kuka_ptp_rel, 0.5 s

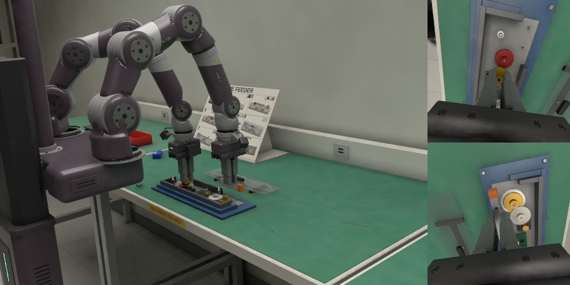R joints 1 23 34 101 1 22 -92, 408 -195 74, 0 0 -100, -100 -1 0, 11. L joints -35 31 30 96 0 23 -55, 366 -25 54, -1 0 -100, 100 1 -1, 13. Torso joints 728. Base. Camera -441 -1244 527, 59 77 -24, 78 -62 -6

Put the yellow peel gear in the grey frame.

R: GRIP(0.1)
L: PTP_REL {A1 -0.02, A2 0.47, A3 0.29, A4 -0.18, A5 0.01, A6 -0.58, A7 0.01}
L: GRIP(0.0)
